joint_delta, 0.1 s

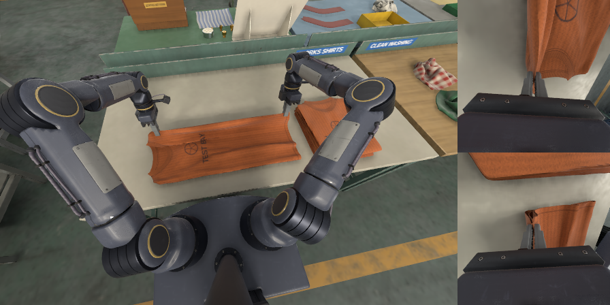R joints 35 51 40 65 -50 91 -83, 519 -376 80, -27 0 -96, -96 0 27, 3. L joints 2 46 3 76 -22 76 -78, 511 229 80, -26 0 -96, -96 0 26, 4. Torso joints 476. Base. Camera 38 -12 672, 47 -8 -88, -18 -98 0

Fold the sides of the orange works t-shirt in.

R483535491455487514491497 L502539498454500520494499
